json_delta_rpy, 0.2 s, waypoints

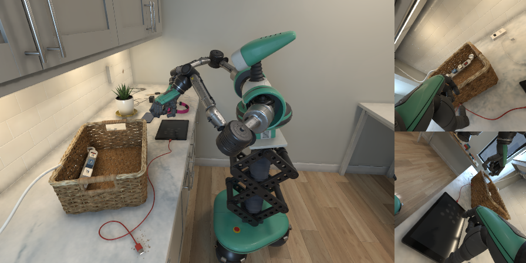R 499 -48 1010, 15 6 -99, -6 100 6, 69, tips 15 -10 124, 15 104 124, 6 44 74, -10 40 66, -21 39 60. L 478 283 1104, 5 9 -99, -94 -34 -8, 15, tips 17 -26 106, 17 -69 108, 6 -44 74, -10 -40 66, -21 -39 60. Base. Camera 273 1122 1494, 6 -88 -47, -100 -8 1

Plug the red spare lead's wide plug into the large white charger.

{"right": {"position": {"x": 0.0, "y": 0.3, "z": 0.3}, "thumb": {"thumb_x": 0.0, "thumb_y": -0.1, "thumb_z": 0.3}, "index": {"index_x": -0.3, "index_y": -0.7, "index_z": 0.6}, "middle": {"middle_x": 0.0, "middle_y": 0.0, "middle_z": 0.1}, "ring": {"ring_x": 0.0, "ring_y": 0.0, "ring_z": -0.2}, "little": {"little_x": 0.2, "little_y": 0.1, "little_z": 0.1}}, "left": {"position": {"x": -3.2, "y": 54.2, "z": 5.4}, "rotation": {"roll": -0.6, "pitch": 0.1, "yaw": 3.0}, "thumb": {"thumb_x": -0.1, "thumb_y": 0.1, "thumb_z": 0.7}, "index": {"index_x": 0.1, "index_y": -0.4, "index_z": 0.1}, "middle": {"middle_x": 0.0, "middle_y": 0.0, "middle_z": 0.1}, "ring": {"ring_x": 0.0, "ring_y": -0.1, "ring_z": 0.0}, "little": {"little_x": 0.2, "little_y": 0.1, "little_z": 0.1}}}
